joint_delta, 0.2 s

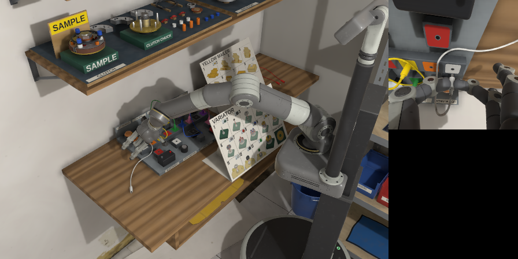R joints -49 52 -37 85 10 31 -69, 769 232 937, 50 -12 -86, 23 97 0, 4, tips 0 -17 159, 30 90 178, 0 10 161, -30 91 178. Torso joints 770. Base. Camera -122 1311 2116, 39 -68 -63, -87 -49 -1

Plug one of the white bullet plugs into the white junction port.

R481505486516503472521496t500510493i500503499m500485491r500501499
